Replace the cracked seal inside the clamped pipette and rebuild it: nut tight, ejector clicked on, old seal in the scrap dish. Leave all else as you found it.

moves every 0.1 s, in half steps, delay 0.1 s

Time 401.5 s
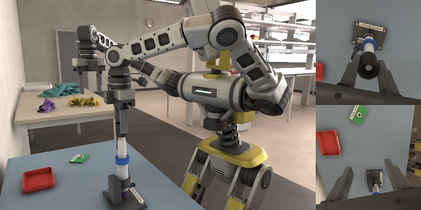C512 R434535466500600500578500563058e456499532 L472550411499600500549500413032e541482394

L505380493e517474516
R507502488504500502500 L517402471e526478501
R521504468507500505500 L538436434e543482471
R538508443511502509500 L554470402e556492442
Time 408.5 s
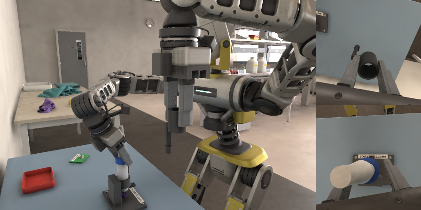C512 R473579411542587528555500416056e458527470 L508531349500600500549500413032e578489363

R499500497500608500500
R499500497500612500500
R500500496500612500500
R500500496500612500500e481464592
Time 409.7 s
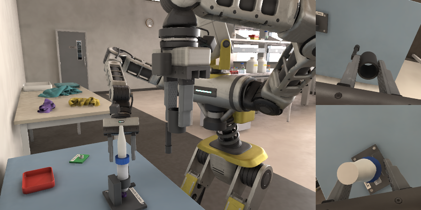C512 R472579410504587450400500492056e455497499 L508531349500600500549500413032e578489363

R497500501500570500500e506500472
R497500501500574500500e491526470
R496500498500582500500e497528453
R496500500498598499500
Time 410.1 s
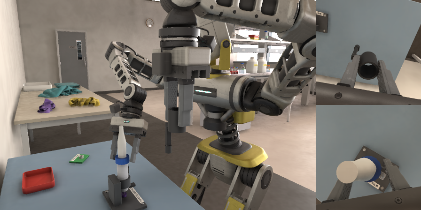C512 R472579411479587455410500543056e456499491 L508531349500600500549500413032e578489363

R497500501498610499500e540494410
R498500504500614500500
R498500504500614500500
R500500504500614500500
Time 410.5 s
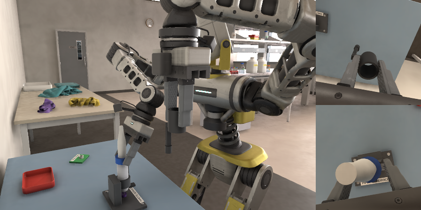C512 R471579411453587484467500594056e464500473 L508531349500600500549500413032e578489363

R500500504500614500500
R501500503500612500500e537526440
R501500503500602500500e534520452
R501500503500582500500
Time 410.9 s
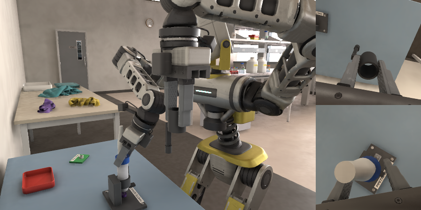C512 R472579411456587524548500588056e473505460 L508531349500600500549500413032e578489363

R501500503500556500500
R499500502499526502500
hold
R500500500500500500500
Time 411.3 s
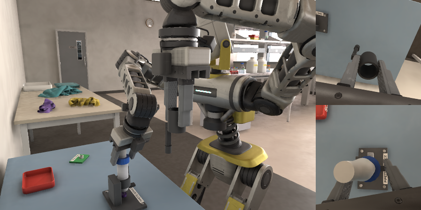C512 R472579412467587537575500566056e474507457 L508531349500600500549500413032e578489363

hold
hold
R500500500500498500473
hold
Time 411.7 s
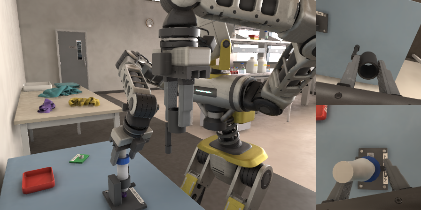C512 R472579412467587537575500566056e474507457 L508531349500600500549500413032e578489363

R498500499
hold
R500500500500484500500
R498500499500450500500
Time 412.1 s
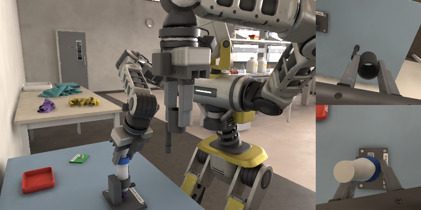C512 R472579412466587537574500568042e474507458 L508531349500600500549500413032e578489363

R496500498500416500500
R497500497500396500500
R497500497500388500500
R497500497500386500500e464470567
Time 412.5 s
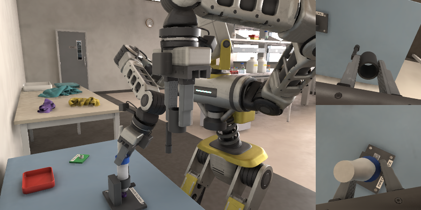C512 R471579411451587509518500598042e469500467 L509531349500600500549500413032e578489363

R498500495500386500500
R500500496500384500500
R500500496500386500500e452504593
R502500496500390500500
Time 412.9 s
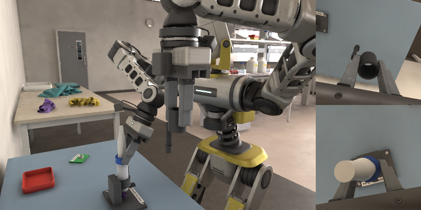C512 R472579411461587469438500578042e459498485 L508531349500600500549500413032e578489363

R502500496500398500500e471508579
R502500496500414500500
R502500496500428500500
R502500496500434500500e486518531
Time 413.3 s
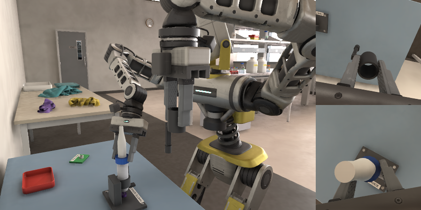C512 R472579411490587451402500520042e453501499 L508531349500600500549500413032e578489363

R503500497500434500500
R503500497500434500500
R503500497500432500500
R503500497500430500500
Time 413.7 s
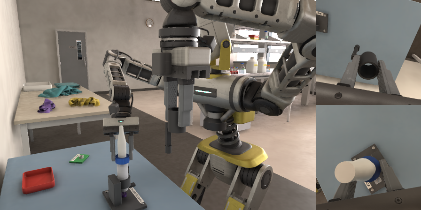C512 R472579411514587452404500471042e449510504 L508531349500600500549500413032e578489363

R503500497500422500500
R503500499500414500500
R504500500500404500500e500542445
R504500500500392500500
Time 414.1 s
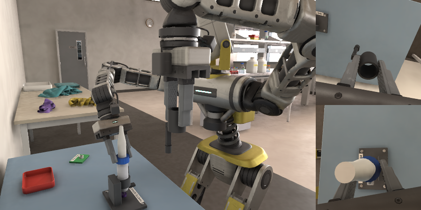C512 R473579411539587469437500423042e447521497 L508531349500600500549500413032e578489363

R504500502500386500500
R504500502500384500500
R504500502500382500500
R501500503500382500500e557506392
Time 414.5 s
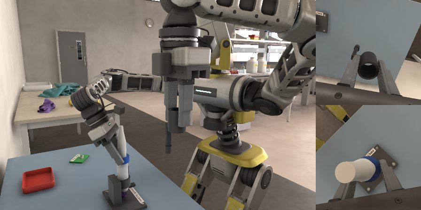C512 R473579411549587508515500401042e454526476 L508531349500600500549500413032e578489363

R501500503500396500500
R501500503500420500500
R502500501500450500500
R502500501500478500500
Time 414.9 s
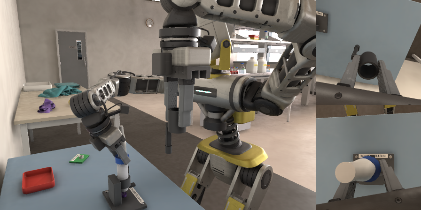C512 R472579412534587537574500433042e463526463 L508531349500600500549500413032e578489363

R502500501500494500500
hold
R502500501500500500514
R502500501500508500500
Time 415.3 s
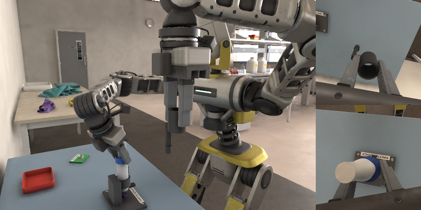C512 R472579412532587539577500437042e464526462 L508531349500600500549500413032e578489363

R503500499500522500500
R501500498500544500500
R501502498500570500500e464496552
R501500498500592500500
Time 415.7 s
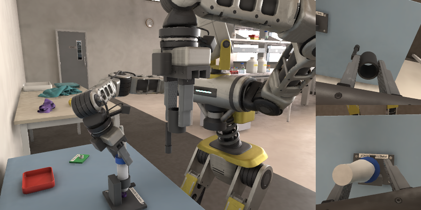C512 R473579411540587530560500420056e459526468 L508531349500600500549500413032e578489363

R499498497500604500500
R500498496498610499500
R499500497498614499500e462482606
R499500497501614498500
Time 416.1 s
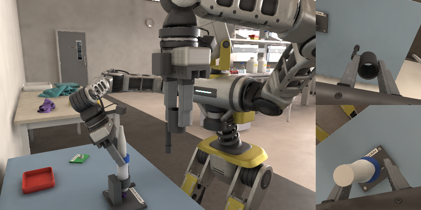C512 R473579411549587493488499401056e449524489 L508531349500600500549500413032e578489363

R500500496501610498500
R500500496500602500500e500446559
R499498497498590499500
R499498497498582499500e518430514
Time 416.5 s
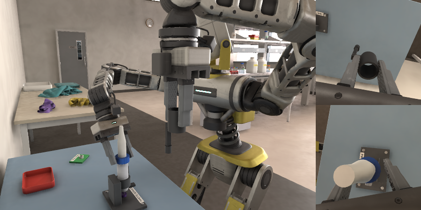C512 R473579410530587461421499438056e448514503 L508531349500600500549500413032e578489363

R498500499501574498500
R498498499501568498500
R498500499500566500500
R498500499500568500500e533444464
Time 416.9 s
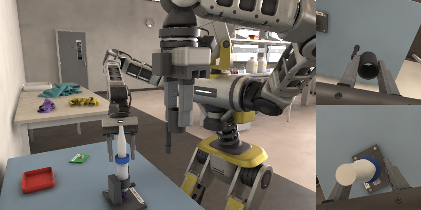C512 R472579410506587450401500487056e454499500 L508531349500600500549500413032e578489363

R500500500501570498500e516482468
R498500499501572498500e498516471
R496500500500578500500e493532462
R496500500498592499500
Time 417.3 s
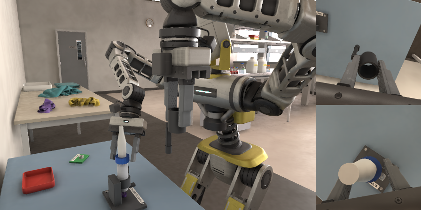C512 R472579410481587454407500537056e455499493 L508531349500600500549500413032e578489363

R497500501498606499500
R497500501500612500500
R498500504500614500500e550498406
R498500505500614500500
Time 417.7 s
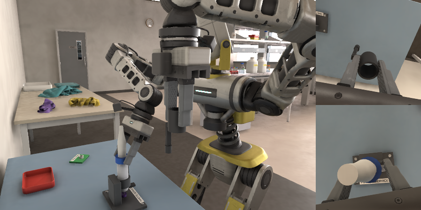C512 R471579410455587480459500591056e463499474 L508531349500600500549500413032e578489363

R500500504500614500500
R502500505500614500500
R503500503500608500500e537524446
R501500503500590500500
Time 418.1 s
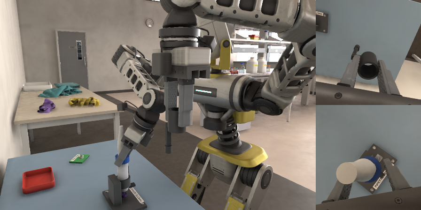C512 R471579412455587521541500591056e472504461 L508531349500600500549500413032e578489363

R500500500499568502500
R500500500500538500500
hold
R499500502500500500500
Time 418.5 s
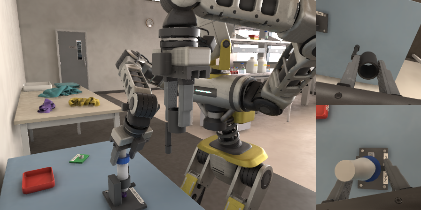C512 R472579412467587538575500566056e474507457 L508531349500600500549500413032e578489363

hold
R498500499500500500473
hold
hold
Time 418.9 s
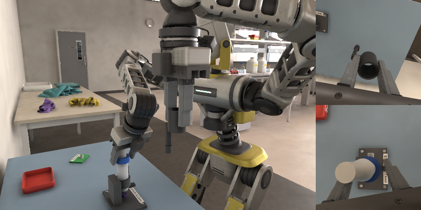C512 R471579412467587538575500566056e474507457 L508531349500600500549500413032e578489363

hold
hold
hold
R500500500
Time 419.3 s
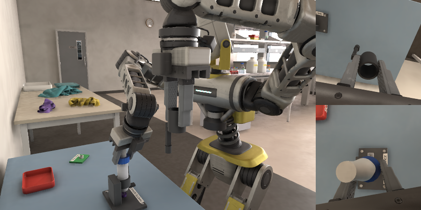C512 R472579412467587538575500566041e474507457 L508531349500600500549500413032e578489363

hold
R500500500500492500500
R498500499499462502500
R498500499499428502500
R496500498500404500500
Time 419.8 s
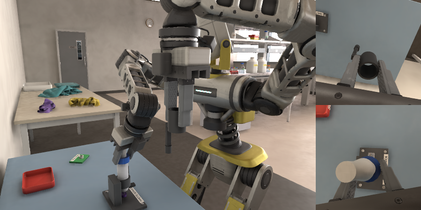C512 R471579412460587531561500579041e473504460 L508531349500600500549500413032e578489363

R497500497500390500500
R497500497500386500500e467466564
R498500495500386500500
R500500496500386500500
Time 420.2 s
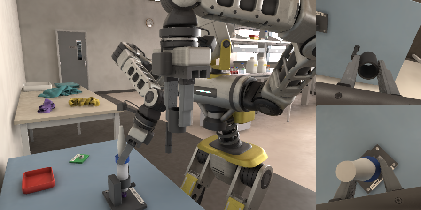C512 R471579411450586492484500599041e466498473 L508531349500600500549500413032e578489363

R500500496500384500500e450500594
R502500496500388500500
R502500496501394498500e464510587
R502500496500408500500e476506568
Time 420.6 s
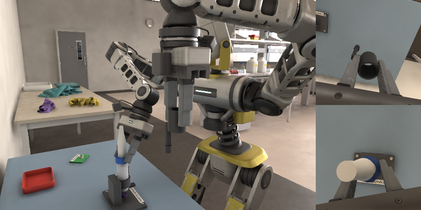C512 R472579411473587458416500554041e456499492 L508531349500600500549500413032e578489363

R502500496500422500500
R502500496500430500500
R503500499500432500500e483530529
R503500497500432500500
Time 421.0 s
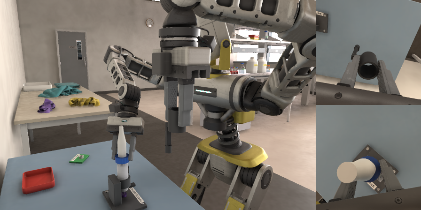C512 R472579411500587450400500499041e452503502 L508531349500600500549500413032e578489363

R503500497500434500500
R503500499500432500500
R503500499500424500500
R503500499500416500500
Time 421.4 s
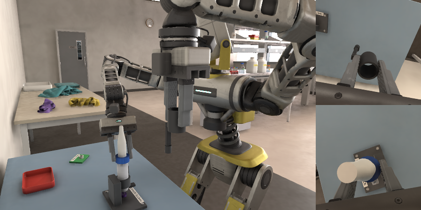C512 R472579411524587456413500451041e447515503 L508531349500600500549500413032e578489363

R503500499500408500500
R504500500500396500500e507536424
R504500502502386501500
R504500502502382501500
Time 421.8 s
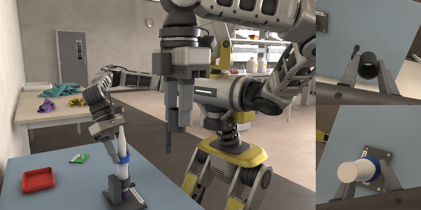C512 R473579411547587483466500406041e449523489 L508531349500600500549500413032e578489363

R501500503500382500500
R501500503500384500500
R501500503502392501500
R501500503502412501500e549494428
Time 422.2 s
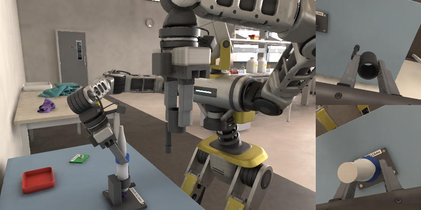C512 R473579412544587524549499413041e459527468 L508531349500600500549500413032e578489363

R499500502502438501500
R502500501502470501500
hold
R502500501
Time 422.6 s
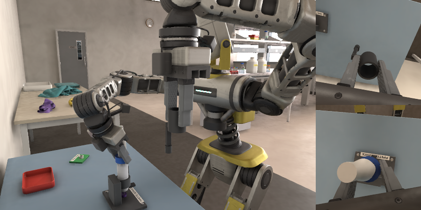C512 R472579412532587538577500436041e464526462 L508531349500600500549500413032e578489363

hold
R502500501500504500515
R502500501500516500500
R500500500502536501500
R501500498502564501500
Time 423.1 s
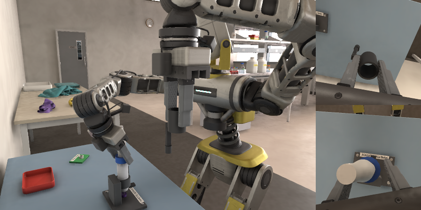C512 R473579412535587535572499430056e462526465 L508531349500600500549500413032e578489363

R501502498500586500500
R501500498500600500500
R499498497500610500500e452488603
R500498496500614500500
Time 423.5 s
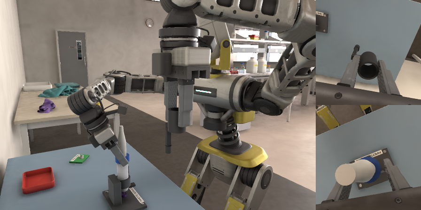C512 R473579411549587507515500401056e451525482 L508531349500600500549500413032e578489363

R499500497500614500500
R500500496500610500500e485464589
R500498496498604499500
R499498497499594497500e507438544
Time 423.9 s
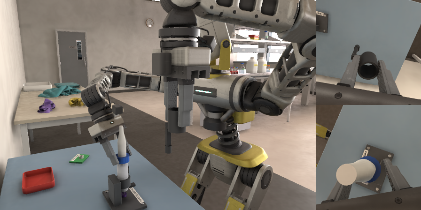C512 R473579411538587469437500422056e447518500 L508531349500600500549500413032e578489363

R498500499499584497500
R498500499500578500500
R499500497500570500500
R499498497501566498500
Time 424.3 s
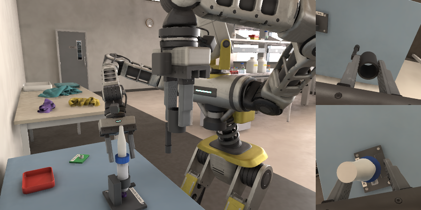C512 R472579410513587452404499472056e451503502 L508531349500600500549500413032e578489363

R498500499501566498500
R497500501500570500500e523470468
R497500501500572500500e501510472
R496500498498574499500e490532467
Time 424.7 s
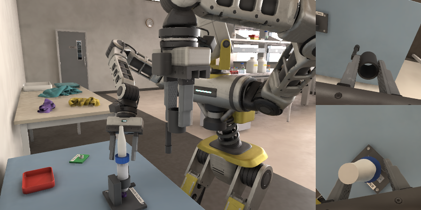C512 R472579410489587451402499520056e456497496 L509531349500600500549500413032e578489363

R496500498498586499500
R497500501500602500500
R497498501500612500500
R498500504500614500500
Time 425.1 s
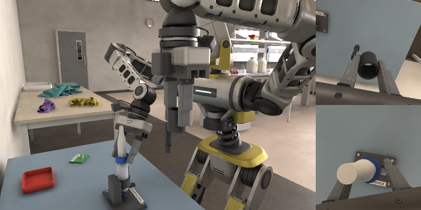C512 R471579410461587468436500577056e460499480 L508531349500600500549500413032e578489363

R498500505500614500500
R500500504500614500500e547514424
R500500504500614500500
R500500504500612500500
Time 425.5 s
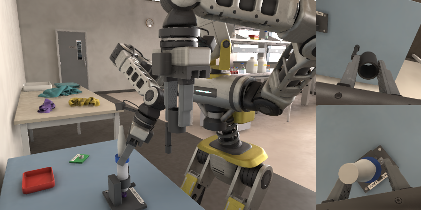C512 R471579411451587508515500599056e470502464 L508531349500600500549500413032e578489363

R501500503499598502500e530522456
R502500501499576502500
R502500501500546500500
R499500502500518500500
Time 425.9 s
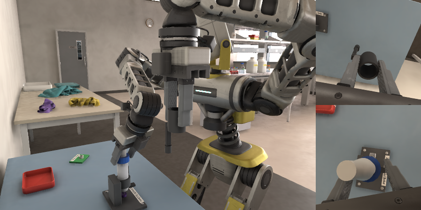C512 R472579412465586536572500569056e474507457 L508531349500600500549500413032e578489363

R498500499
hold
R498500499498498499473
hold
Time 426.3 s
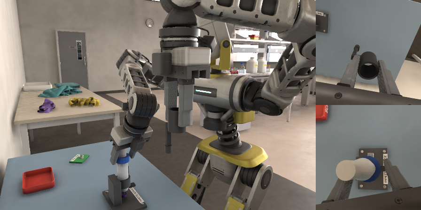C512 R472579412467586538575500566056e474507457 L508531349500600500549500413032e578489363

R500500500500500500500
hold
hold
R498500499500474500500
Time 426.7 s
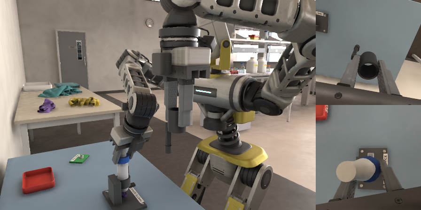C512 R472579412467587537575500566041e474507457 L508531349500600500549500413032e578489363

R498500499500438500500
R496500498500408500500
R497500497500392500500
R497500497500386500500
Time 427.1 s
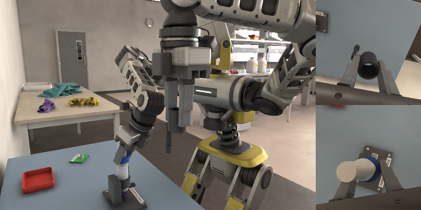C512 R471579411453587517533500594041e470501464 L509531349500600500549500413032e578489363

R497500497500384500500
R498500495500386500500e455484583
R500500496500386500500
R500500496500388500500e452506595
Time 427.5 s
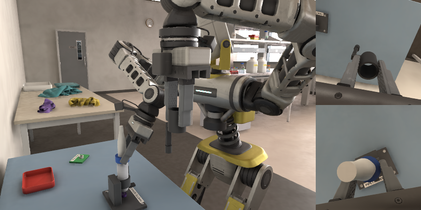C512 R471579411457587475450500587041e461498482 L508531349500600500549500413032e578489363

R502500496500392500500e460512590
R502500496500402500500e474508574
R502500496500418500500
R502500496500428500500
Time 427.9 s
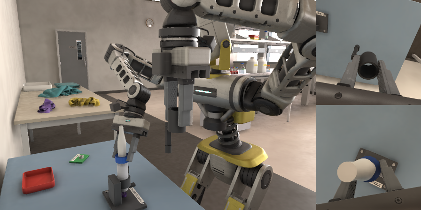C512 R472578411486587452404500528041e454500498 L508531349500600500549500413032e578489363

R503500497500430500500e484526532
R503500497500432500500
R503500497500434500500
R503500499500434500500
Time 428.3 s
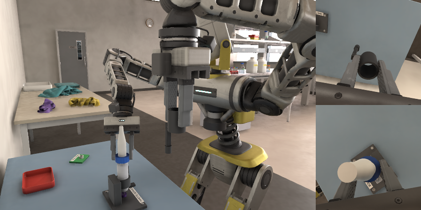C512 R472578411511587451402500478041e450508504 L508531349500600500549500413032e578489363

R503500499500428500500
R503498499500418500500
R503498499500410500500e496544455
R503496499500398500500
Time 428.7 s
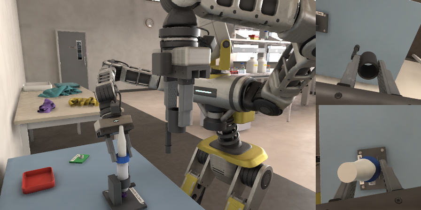C512 R473578411535587465429500430041e447519500 L508531349500600500549500413032e578489363

R502494501500390500500
R504494502500384500500
R501494503500382500500
R501494503500382500500e552502387
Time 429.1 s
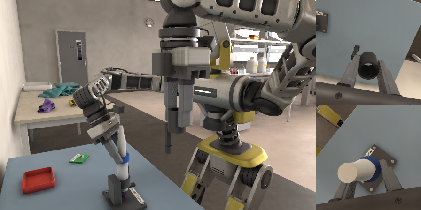C512 R473578411550587501503500400041e452525479 L508531349500600500549500413032e578489363

R501494503500388500500
R501498503502406501500
R501500503502430501500
R499500502500460500500
